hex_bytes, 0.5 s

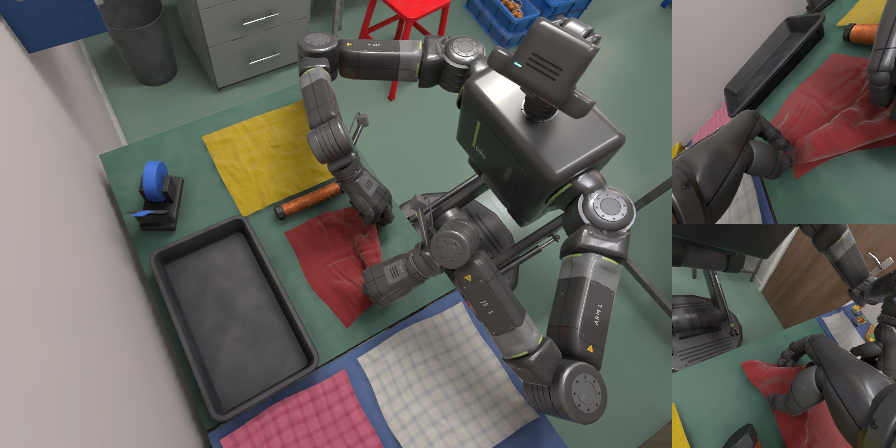R 128 828 457, 0 100 -1, 86 0 -51, 44, tips 15 14 125, 24 71 125, 7 76 125, -10 40 66, -21 39 60. L 137 820 274, 1 100 0, 95 -1 30, 0, tips 18 -36 125, 21 -50 126, 7 -45 124, -10 -43 56, -22 -42 51. Base. Camera 1644, 6 89 45, 100 -7 0

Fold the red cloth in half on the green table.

80685F800800800800FFF82696C7907E77647CD7F37897CD8018017DA8097FF7D78047FC801800800800FFF800800800800800800800800800800800800800800800800800800
